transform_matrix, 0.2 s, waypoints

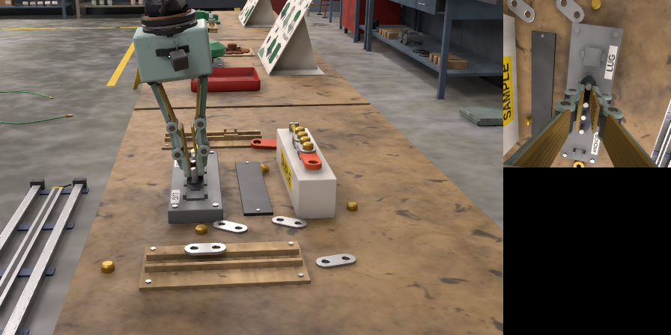R 767 25 926, 12 6 -99, -99 1 -12, 10. Camera 784 -1058 1303, 8 94 -34, 100 -8 0
matrix: -0.002 -0.993 0.119 0.767 -0.998 0.009 0.059 0.025 -0.060 -0.119 -0.991 0.926; gripper: 0.010

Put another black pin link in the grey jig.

matrix: -0.003 -0.994 0.111 0.766 -0.999 0.008 0.050 0.024 -0.051 -0.111 -0.993 0.920; gripper: 0.001
